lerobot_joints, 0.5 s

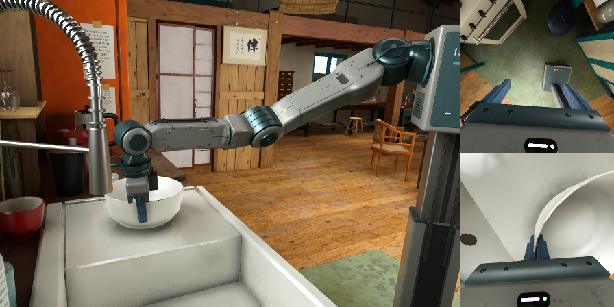R joints 37 52 41 32 -99 -159, 491 -789 1020, -17 -1 -99, -83 -53 15, 3. L joints -11 146 119 139 -55 19, 451 377 1352, 0 0 -100, 0 -100 0, 110. Torso joints 922. Camera 1143 -341 1373, -92 -32 -24, -33 94 4
{"right_j1.pos": 37.4, "right_j2.pos": 51.8, "right_j3.pos": 41.3, "right_j4.pos": 32.2, "right_j5.pos": -99.1, "right_j6.pos": -159.2, "right_grip.pos": 2, "left_j1.pos": -11.0, "left_j2.pos": 146.5, "left_j3.pos": 119.4, "left_j4.pos": 138.7, "left_j5.pos": -55.3, "left_j6.pos": 19.4, "left_grip.pos": 100, "t1.pos": 921.9}

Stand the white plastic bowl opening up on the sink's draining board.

{"right_j1.pos": 37.9, "right_j2.pos": 51.0, "right_j3.pos": 39.3, "right_j4.pos": 31.2, "right_j5.pos": -97.5, "right_j6.pos": -159.8, "right_grip.pos": 0, "left_j1.pos": -11.1, "left_j2.pos": 146.7, "left_j3.pos": 119.4, "left_j4.pos": 138.9, "left_j5.pos": -55.2, "left_j6.pos": 19.2, "left_grip.pos": 100, "t1.pos": 921.9}
